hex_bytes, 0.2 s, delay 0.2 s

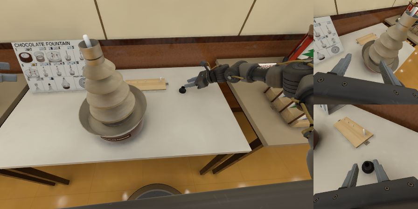R 194 560 612, -68 64 35, 46 0 89, 40. L -448 249 324, 56 57 60, 74 0 -68, 73. Base. Camera 638, 0 78 62, 100 0 0

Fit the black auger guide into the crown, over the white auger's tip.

7A17FC8D0800800800A39800800800800800800553800800800
